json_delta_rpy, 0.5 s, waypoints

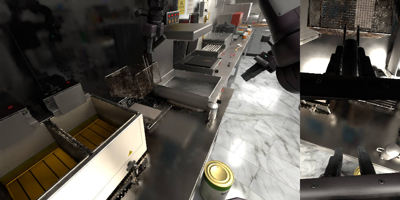R 375 97 408, 22 63 -75, 93 -37 -3, 26. L 575 501 530, 14 16 -98, 75 -66 0, 24. Camera -156 626 720, 83 -11 -55, -18 -98 -7

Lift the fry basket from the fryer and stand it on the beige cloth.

{"right": {"position": {"x": -0.5, "y": -0.7, "z": 0.2}, "rotation": {"roll": 0.1, "pitch": 0.0, "yaw": 0.0}}, "left": {"position": {"x": 90.8, "y": -32.3, "z": -162.9}, "rotation": {"roll": 2.3, "pitch": -1.8, "yaw": 0.0}, "grip": 0.01}}
